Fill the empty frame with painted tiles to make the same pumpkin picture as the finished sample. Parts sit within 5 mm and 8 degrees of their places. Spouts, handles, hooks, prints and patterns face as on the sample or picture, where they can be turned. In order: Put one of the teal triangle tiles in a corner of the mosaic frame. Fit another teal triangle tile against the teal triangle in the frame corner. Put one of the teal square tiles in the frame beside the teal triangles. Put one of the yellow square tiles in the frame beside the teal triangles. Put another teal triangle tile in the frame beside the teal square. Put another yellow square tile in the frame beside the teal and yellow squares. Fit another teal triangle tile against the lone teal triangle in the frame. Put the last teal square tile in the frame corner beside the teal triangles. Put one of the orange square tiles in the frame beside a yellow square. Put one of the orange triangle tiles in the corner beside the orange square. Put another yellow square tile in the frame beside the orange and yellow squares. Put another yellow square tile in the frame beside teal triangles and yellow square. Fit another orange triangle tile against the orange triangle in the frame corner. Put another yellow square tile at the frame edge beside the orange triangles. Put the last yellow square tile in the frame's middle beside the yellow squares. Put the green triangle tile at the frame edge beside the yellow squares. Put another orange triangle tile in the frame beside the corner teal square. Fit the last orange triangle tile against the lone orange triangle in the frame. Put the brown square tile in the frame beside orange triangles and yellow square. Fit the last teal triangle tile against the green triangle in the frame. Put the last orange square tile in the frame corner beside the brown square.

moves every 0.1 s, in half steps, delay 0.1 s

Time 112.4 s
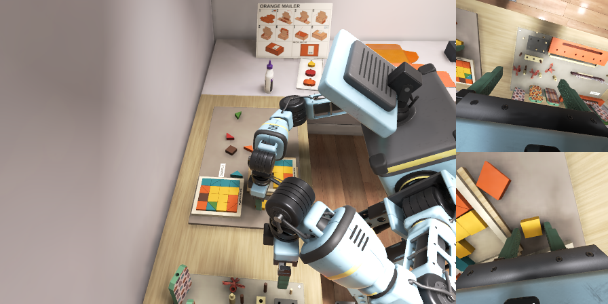C544 R521750440500600500465500406047e556700508 L524680346500600500488500401110e584660311

R500500500500500500480
hold
hold
hold
hold
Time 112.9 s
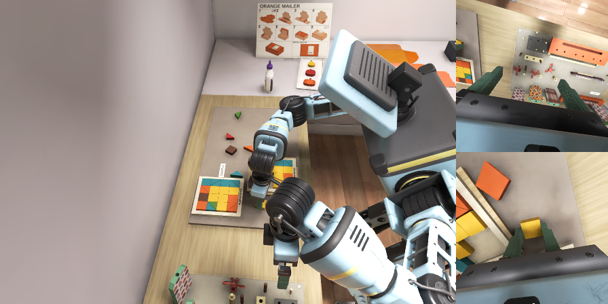C544 R521750440500600500465500406035e556700508 L524680346500600500488500401110e584660311

hold
R502478511500496500500e498482514
R508458526500492500500
R516456549500488500500
R523468569500486500500
R524478577500484500500
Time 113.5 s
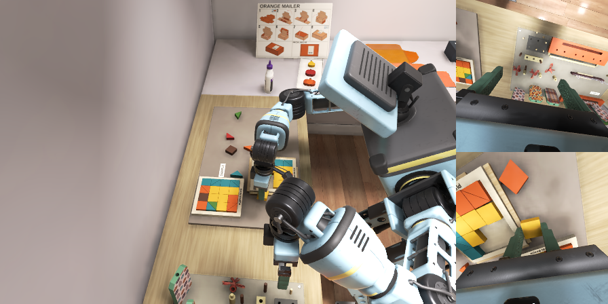C544 R524743447500600500472500404035e556697514 L524680346500600500488500401110e584660311

R526486577500484498500
R526496575500486498500e522498579
R523504571500486500500
R516510551500488500500
R511514530500490498500
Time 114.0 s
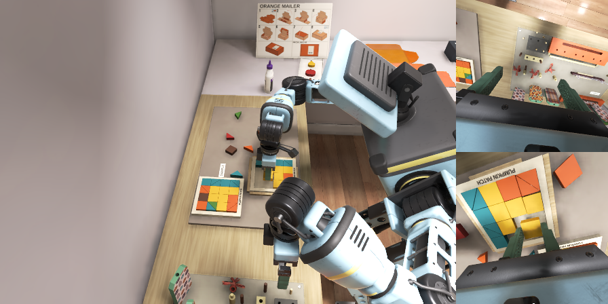C544 R530741467499600500485500401035e561696535 L524680346500600500488500401110e584660311

R504510515
hold
R500500500
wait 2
R498506502
R497512504500502500500
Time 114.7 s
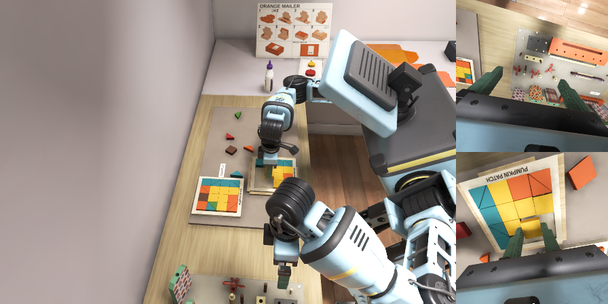C544 R531743469500600500488500401035e562697539 L524680346500600500488500401110e584660311

R497516504
R500516502
R502516502
R504514503
R504510503
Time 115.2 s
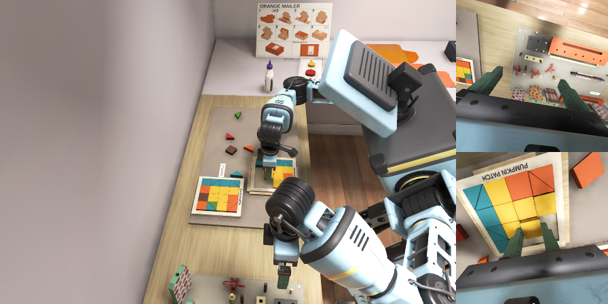C544 R531746470500600500487500401035e563699539 L524680346500600500488500401110e584660311

R504504503
hold
hold
hold
R500500500500500500510
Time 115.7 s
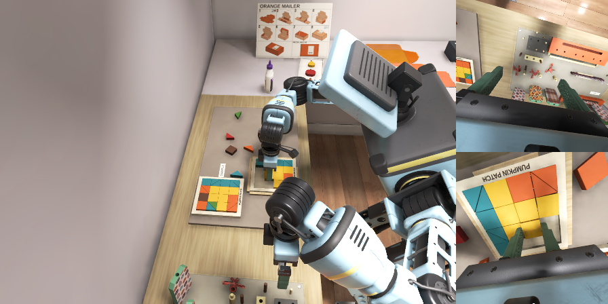C544 R532748471500600500487500401035e563700540 L524680346500600500488500401110e584660311

R500500500500500500508
hold
hold
R497492508500494500493
R492478523500484500500
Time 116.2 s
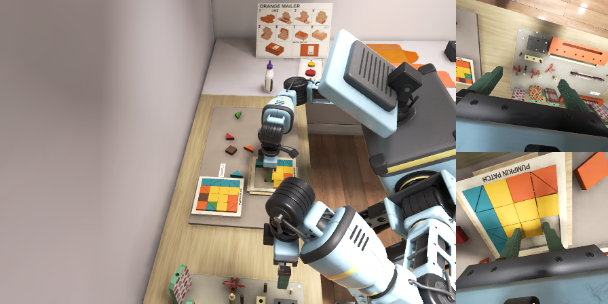C544 R532748471500600500487500401043e563700540 L524680346500600500488500401110e584660311

R485470552500476500500
R476474585500468500500
R471484605500462500500e536478567
R470492611500462500500
R468494610502462502500
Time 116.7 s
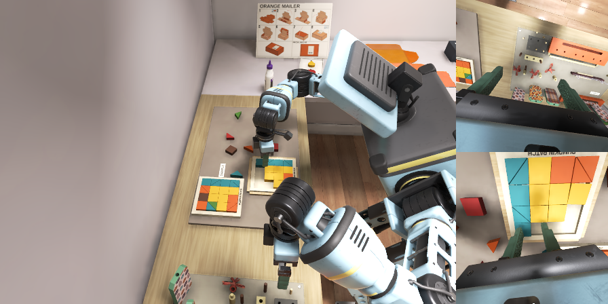C544 R527742487500600500512500401036e569696551 L524680346500600500488500401110e584660311

R468498608500460502500
R468500608500460500500
R470502609502460500500
R470500609502462500500e529488531
R468500608502462500500e524488524
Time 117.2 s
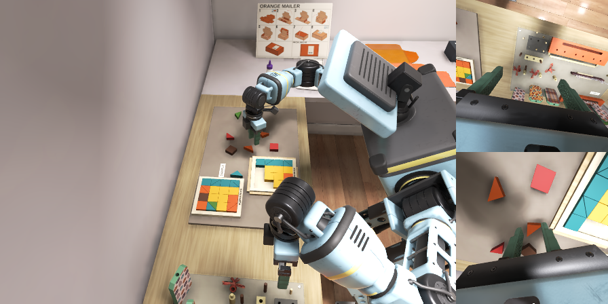C544 R519741516500600499546500411036e579694564 L524680346500600500488500401110e584660311

R468500608502460500500e521490520
R470502609500460500500e516492515
R468500610500460500500
R468500608502460500500
R468502606502460500500
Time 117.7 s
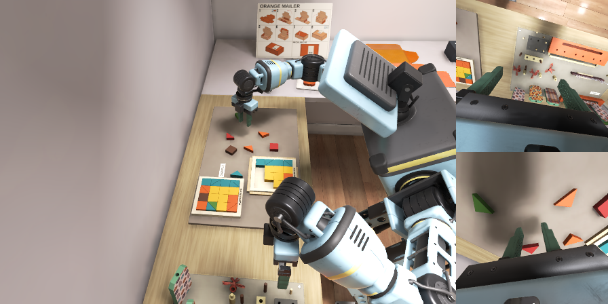C544 R511741546501600499574499433036e584691569 L524680346500600500488500401110e584660311

R469502604502462502500
R476506587502464502500
R482512558502470500500
R489512531502480500500
hold
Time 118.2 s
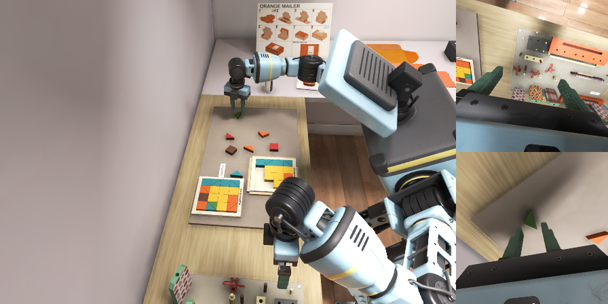C544 R504743570500600500592500461036e581691566 L524680346500600500488500401110e584660311

R500500502
hold
hold
R500512498
R501522494500502500500
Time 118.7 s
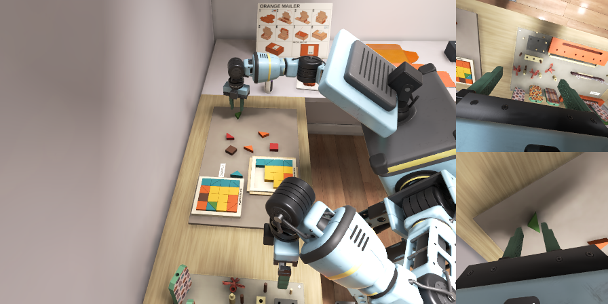C544 R504743571500600500593500464036e580691565 L524680346500600500488500401110e584660311

R501530496
R500528498
R500520500
R500508500
hold
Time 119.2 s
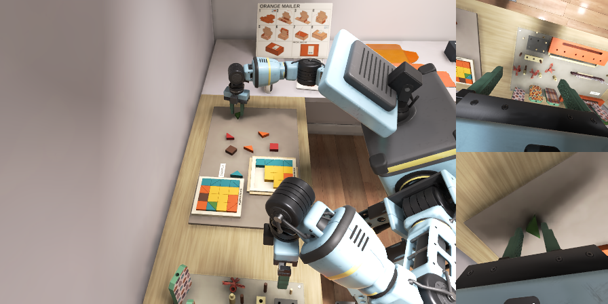C544 R504750571500600500593500463036e580694565 L524680346500600500488500401110e584660311

R500500500500500500480
R500500500
hold
hold
hold
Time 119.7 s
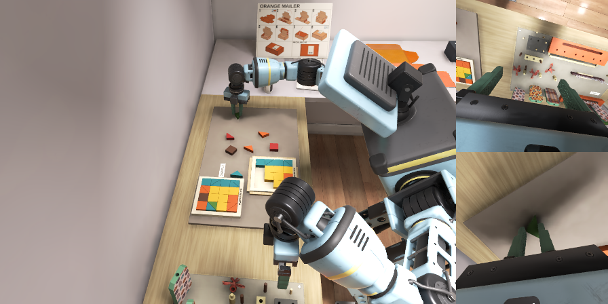C544 R504750571500600500593500463024e580694565 L524680346500600500488500401110e584660311

hold
R504478488500510500490e503484507
R506458475500522500500
R512456453500530500500
R517468434498536500500
R520478426498540500500
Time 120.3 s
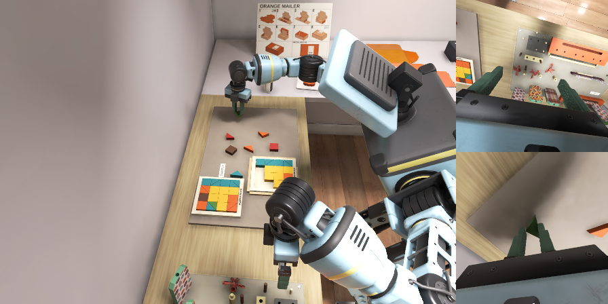C544 R506743563500600500585500448024e582691567 L524680346500600500488500401110e584660311

R521484424498540500500
R521490424500540500500
R520494426500540500500e500498500
R520498426498540500500e494494497
R519498424498540500500e491500492
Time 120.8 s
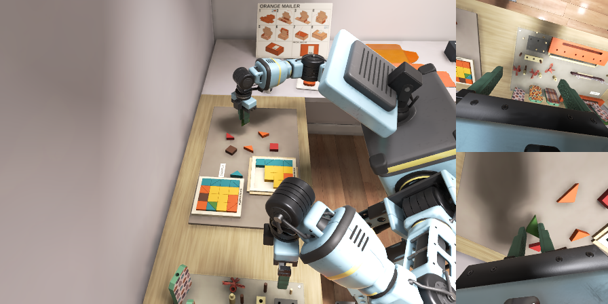C544 R511739543499600501561501421024e584691568 L524680346500600500488500401110e584660311

R521500424498540498500
R521500424498540498500
R520500426498540500500
R518498426500540500500
R519498424500540500500
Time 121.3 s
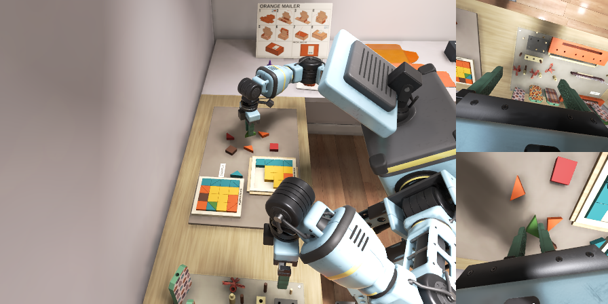C544 R516739523500600500528500404024e581692566 L524680346500600500488500401110e584660311

R519500424500540500500
R520502426498540500500e478500476
R520500426498540500500
R520498426500540500500
R521500424500540500500
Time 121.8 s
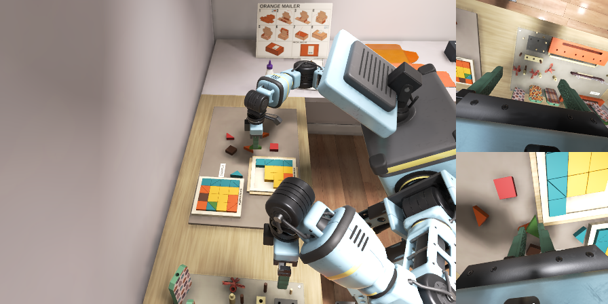C544 R521739503500600500491500400024e575693559 L524680346500600500488500401110e584660311

R521500424498540500500
R520500426498540500500
R518500426498540500500
R519500424500538498500e473500455
R521500424500538498500e473496453
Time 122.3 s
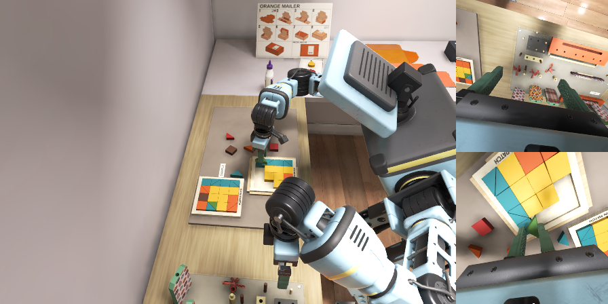C544 R526739483500600500456500410024e567696549 L524680346500600500488500401110e584660311

R520500426500540500500
R520506428498540500500
R517512432498538500500
R512514449500534500500
R509514469500526500500
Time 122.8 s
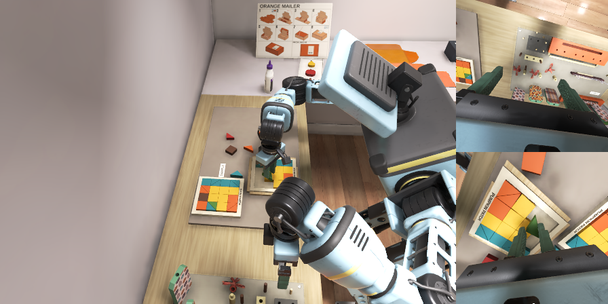C544 R531741464500600500427500431024e561697536 L524680346500600500488500401110e584660311

R504508487
R501504496500504500500
hold
hold
R499506506
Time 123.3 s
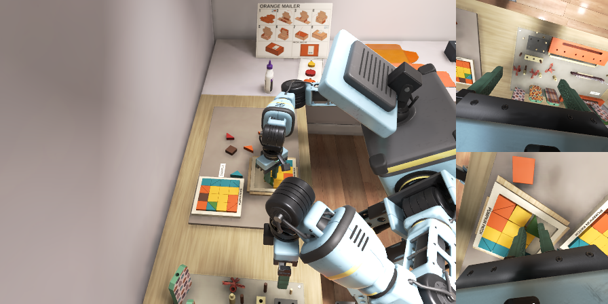C544 R532742461500600500421500438024e560698532 L524680346500600500488500401110e584660311

R500514510500502500500
R501516506
R500514502
R502510502
R503508507
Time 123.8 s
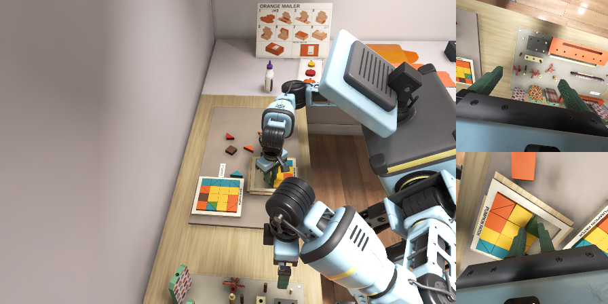C544 R532746463500600500421500439024e561700533 L524680346500600500488500401110e584660311

R505508505
R506510503
R504508501
hold
hold
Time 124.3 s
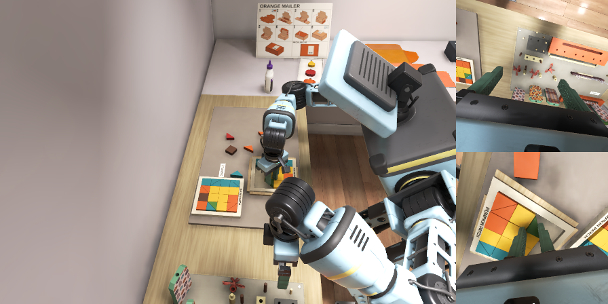C544 R533748463500600500421500439024e561701534 L524680346500600500488500401110e584660311

hold
R500500500500500500510
R500500500500500500508
hold
hold
R497492508500498500504
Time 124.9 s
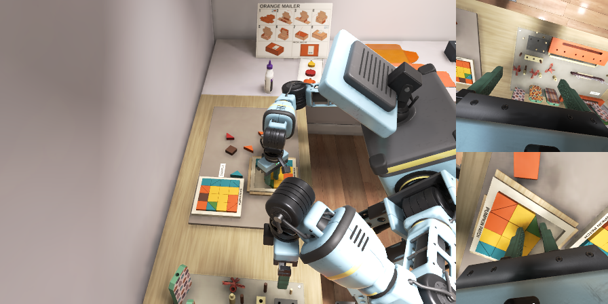C544 R533748463500600500421500439032e561701534 L524680346500600500488500401110e584660311

R492478521500494500500
R482470546500490500500
R472474574500488500500e520474554
R466482594500488500500
R466490598500486500500
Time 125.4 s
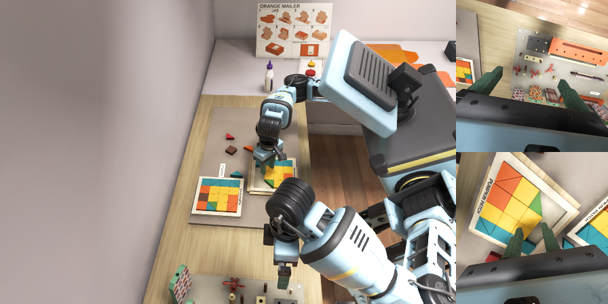C544 R529742476500600500426500433036e564698541 L524680346500600500488500401110e584660311

R466496598500486500500
R464498597502486500500
R464500595502486500500
R466504594500486500500
R473508579500488500500
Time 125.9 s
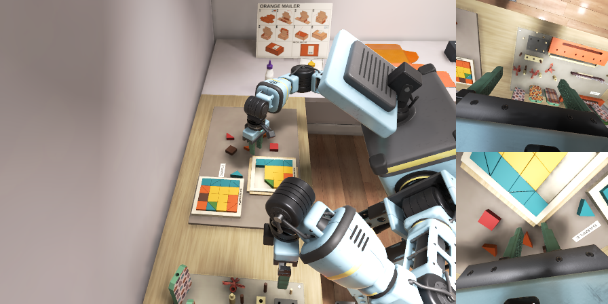C544 R520741502500600500435500424036e572696555 L524680346500600500488500401110e584660311

R481512554502490500500
R490510527502494500500
R496506510
R500502502
Re502492502
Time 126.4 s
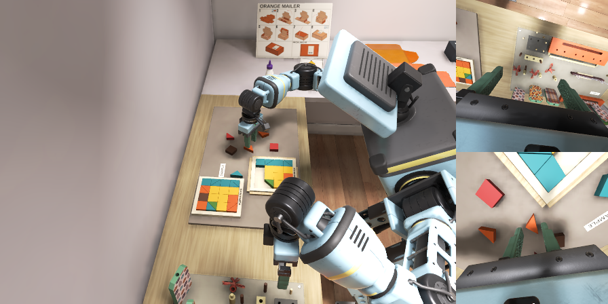C544 R516743512500600500440500420036e575696560 L524680346500600500488500401110e584660311

hold
hold
hold
R497510504
R496522510
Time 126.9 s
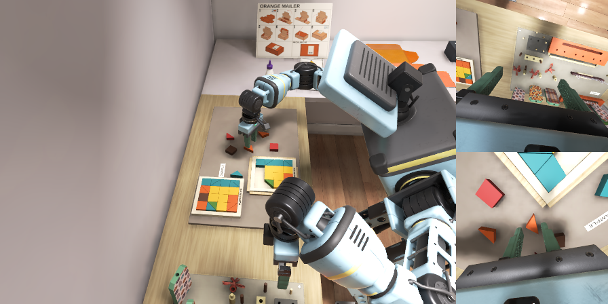C544 R516744512500600500440500420036e575695560 L524680346500600500488500401110e584660311

R498530510
R499530504
R500520500
R500510498
hold
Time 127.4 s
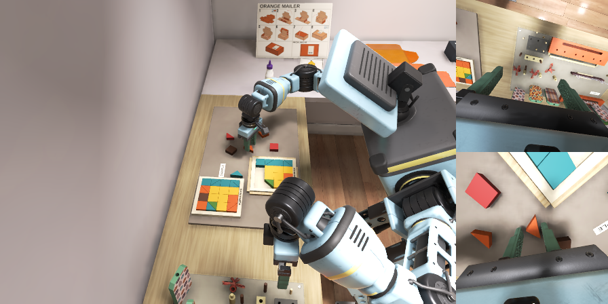C544 R516750513500600500440500420036e576698560 L524680346500600500488500401110e584660311

hold
R500500500500500500480
hold
hold
hold
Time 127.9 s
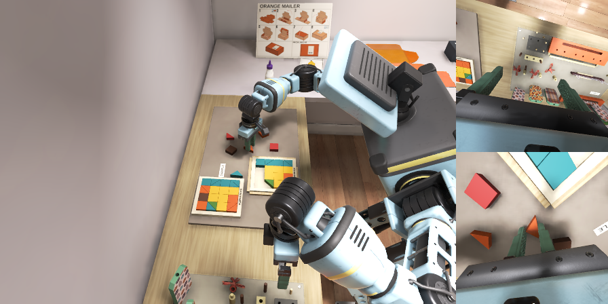C544 R516750513500600500440500420024e576698560 L524680346500600500488500401110e584660311

hold
R500500500500500500491
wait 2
R504478488500504500500
R508456473500508500500
R515454446500512500500
R522468425500516500500
R524480415500518500500e473492467
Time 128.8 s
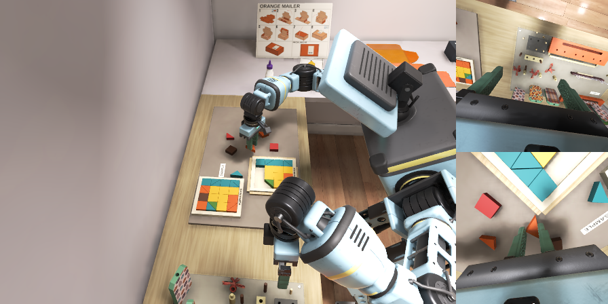C544 R518743505500600500434500425024e574696558 L524680346500600500488500401110e584660311

R524486417498516500500
R525494419498516500500
R525502423500516500500
R518510442500514500500
R510512465498510500500
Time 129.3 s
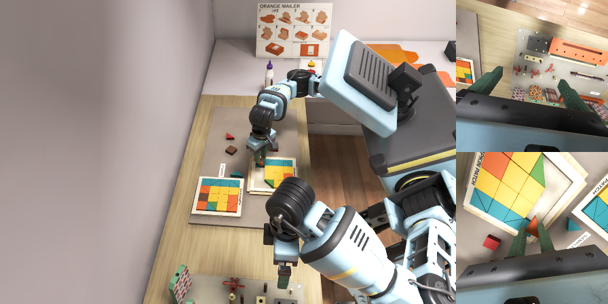C544 R524741483500600500424500435024e567696548 L524680346500600500488500401110e584660311

R505508485498506500500
hold
hold
hold
R501508506
R502514511
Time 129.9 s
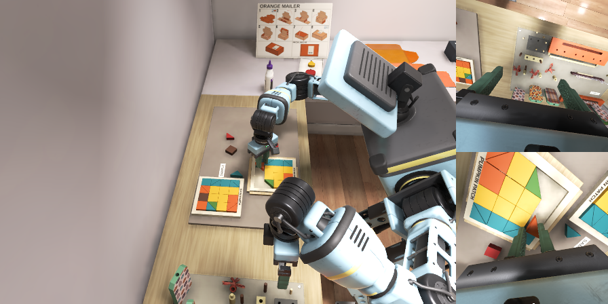C544 R525742480500600500421500438024e566697545 L524680346500600500488500401110e584660311

R501516508
R499514504
R502512502
R506508503
R506508503
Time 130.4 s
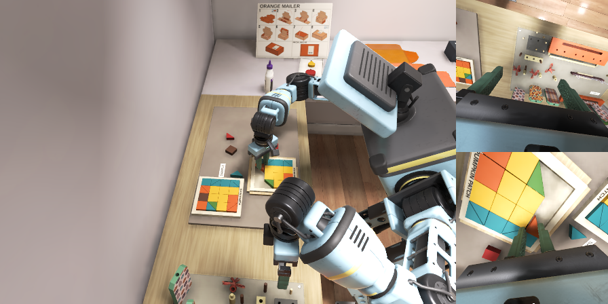C544 R526746482500600500421500438024e567699547 L524680346500600500488500401110e584660311

R502512502
hold
hold
R500500500
hold
R500500500500500500510
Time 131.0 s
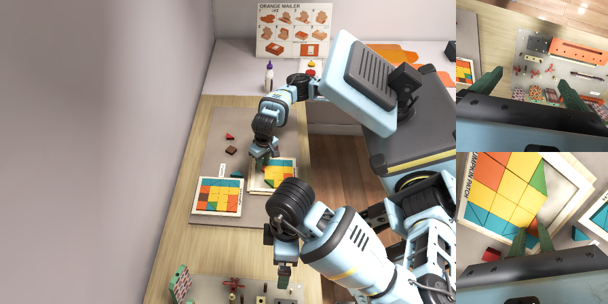C544 R526748482500600500421500438024e567700547 L524680346500600500488500401110e584660311

R500500500500500500508
hold
hold
R500498502500500500504
R502484514500492500500
R503470533500484500500e512476526
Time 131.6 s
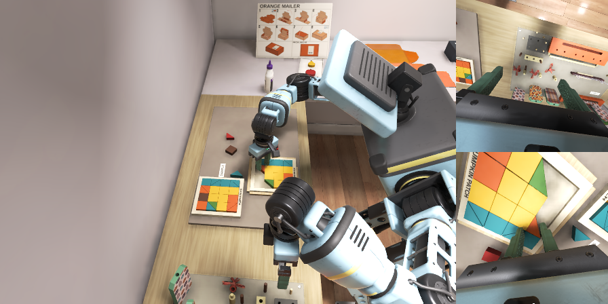C544 R526748483500600500421500438035e567700547 L524680346500600500488500401110e584660311

R506470564500476500500e527474547
R510478589500472500500e542482564
R510488601500470500500e552490567
R510494601502470500500e554490564
R510498599502470500500
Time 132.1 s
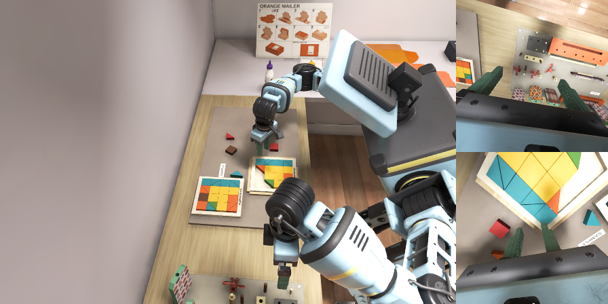C544 R528742500500600499436499423036e576696560 L524680346500600500488500401110e584660311

R510500599500468500500
R508502599500468500500
R509506591500470500500
R507510568502476500500
R505512541502482500500
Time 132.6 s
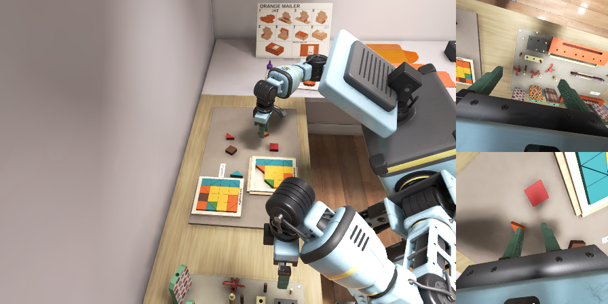C544 R531742526500600499461499408036e591694574 L524680346500600500488500401110e584660311

R501508518500490498500
R499504506500496498500
R500500500
hold
R500502500
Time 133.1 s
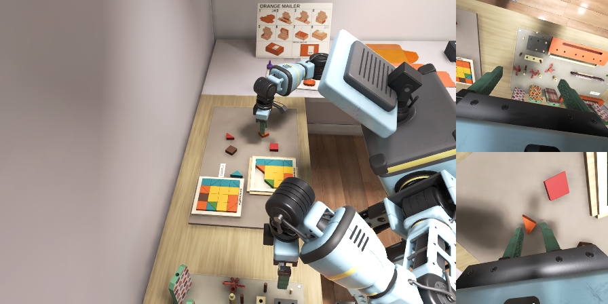C544 R532744532500600500469500405036e594695576 L524680346500600500488500401110e584660311

R499512504
R499522508
R497528506
R498528502e502504500
R500520500
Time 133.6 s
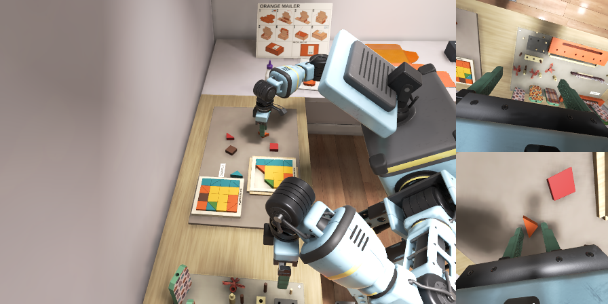C544 R531748533500600500469500405036e595696576 L524680346500600500488500401110e584660311

R500510500
hold
hold
R500500500500500500480
hold
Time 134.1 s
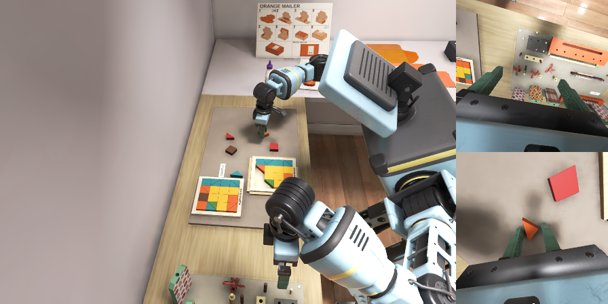C544 R531750533500600500469500405034e595696576 L524680346500600500488500401110e584660311

hold
hold
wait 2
R498478486500506500500
R493456468500514500500
R488454439500520500500
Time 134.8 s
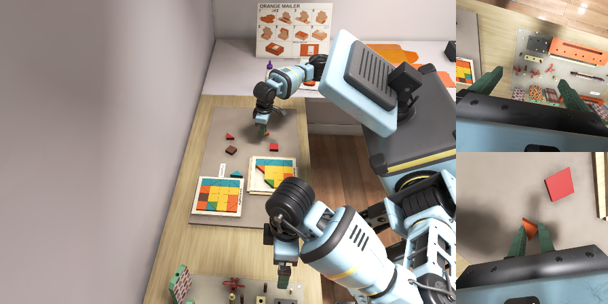C544 R531747531500600500466500406024e594696576 L524680346500600500488500401110e584660311

R485468418500524500500
R483480406500526500500e441494454
R481484406500526500500
R481488406500524500500
R483492406498524500500
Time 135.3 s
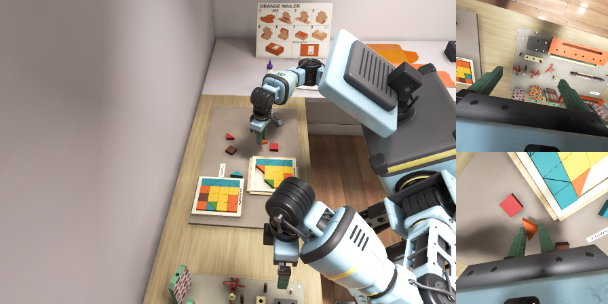C544 R526740509500600500446501416024e580694565 L524680346500600500488500401110e584660311

R483496406498526502500
R483498406500526502500
R483506408500526500500e454498432
R484512414500524500500
R488516437500520500500
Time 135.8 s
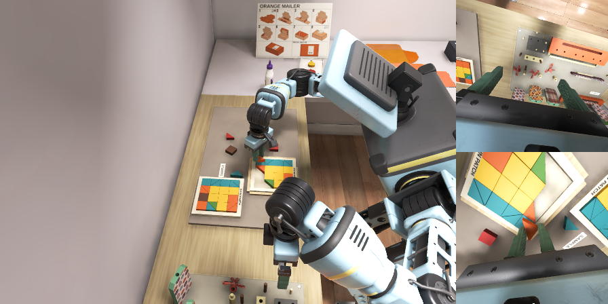C544 R522740484500600500428500431024e567695548 L524680346500600500488500401110e584660311

R494514461498516500500
R497510483
hold
R500500500
hold
R500500502
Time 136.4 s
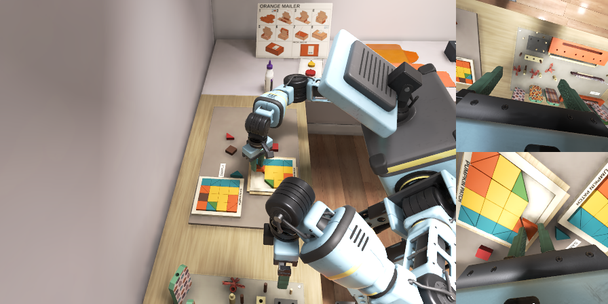C544 R520743476500600499422500438024e563697540 L524680346500600500488500401110e584660311

R501506506
R500512510502502500500
R501514506
R502514502
R504512501
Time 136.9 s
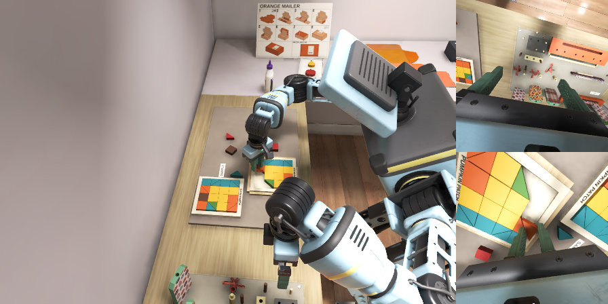C544 R520745478500600500421500439024e563698541 L524680346500600500488500401110e584660311

R506508501
R504508503
R501510504
hold
R500502500
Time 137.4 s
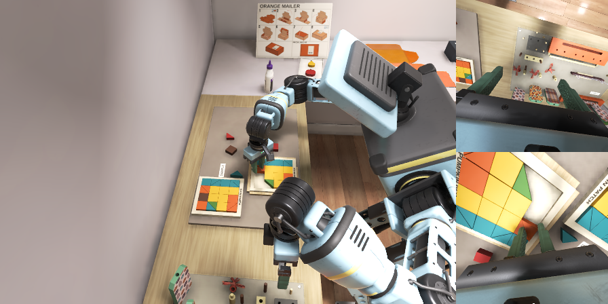C544 R521748479500600500421500439024e564699542 L524680346500600500488500401110e584660311

hold
hold
R500500500500500500510
R500500500500500500508
hold
hold
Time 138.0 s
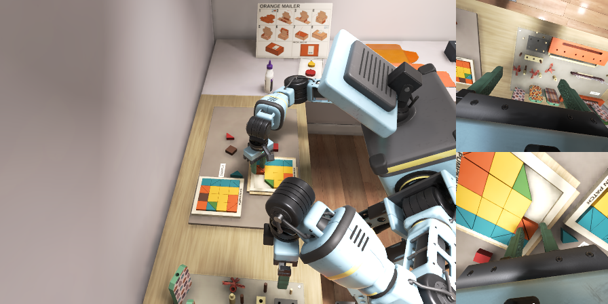C544 R521748478500600500421500439032e564699542 L524680346500600500488500401110e584660311

R495492507500498500515
R485476518500494500500
R467470539500492500500
R450476561500488500500
R439484577500486500500
